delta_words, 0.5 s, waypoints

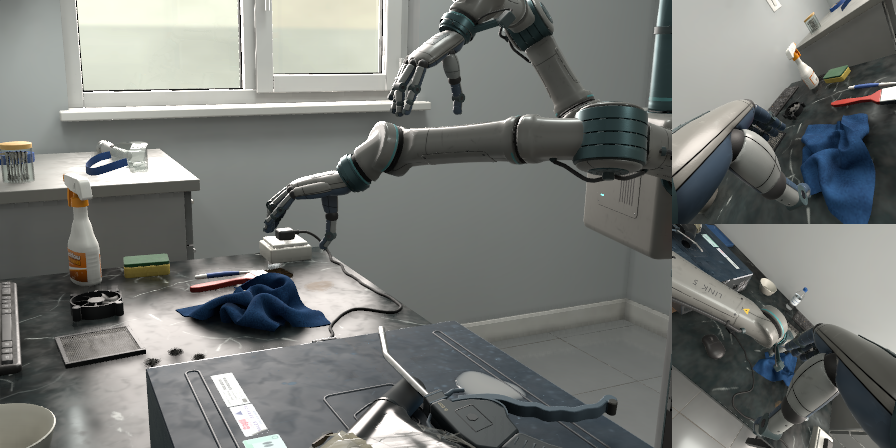R 165 94 1259, 0 100 0, -87 0 -49, 93, tips 15 -10 122, 21 103 119, 4 105 123, -13 105 119, -28 101 98. L -64 303 1206, -29 95 8, 94 30 -17, 80, tips 15 0 122, 21 -95 122, 4 -95 123, -12 -96 120, -28 -95 102. Camera 469, 0 23 97, 100 0 0

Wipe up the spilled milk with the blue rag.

R right 0 tipaway 0 L left 50 down 35 away 45 cw 5 tipleft 2 close 1t500500500i500501500m500500500r500500500l500499500
